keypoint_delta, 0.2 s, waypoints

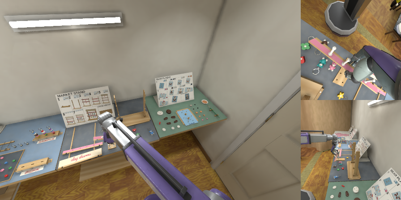R -261 765 452, -16 83 53, 16 56 -82, 21, tips 15 28 122, 21 64 123, 3 64 123, -13 64 119, -27 60 108. Base. Camera 877, 0 67 74, 100 0 0

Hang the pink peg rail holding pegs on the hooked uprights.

R541511526494460531487454564t499520493i500488497m501492497r500498500l500500500
